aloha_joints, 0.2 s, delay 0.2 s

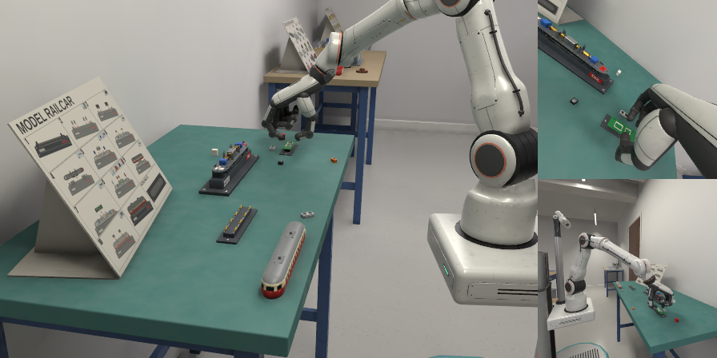R joints 51 18 100 27 46 -80, 527 -410 27, -1 -1 -100, 99 -14 -1, 16, tips 24 40 154, 25 93 157, 9 62 105, -14 57 94, -30 56 84. Torso joints 397. Base. Camera 486 1193 485, 6 -94 -34, -100 -6 0
[0.888, 0.320, 1.745, 0.467, 0.802, -1.401, 0.11, 0.024, 0.040, 0.154, 0.025, 0.093, 0.157, 0.009, 0.062, 0.105, -0.014, 0.057, 0.094, -0.030, 0.056, 0.084, 0.397, 0.000, 0.000, 0.000]

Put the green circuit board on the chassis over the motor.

[0.889, 0.343, 1.771, 0.522, 0.757, -1.442, 0.11, 0.024, 0.040, 0.155, 0.025, 0.093, 0.157, 0.008, 0.062, 0.105, -0.014, 0.058, 0.093, -0.030, 0.056, 0.084, 0.397, 0.000, 0.000, 0.000]
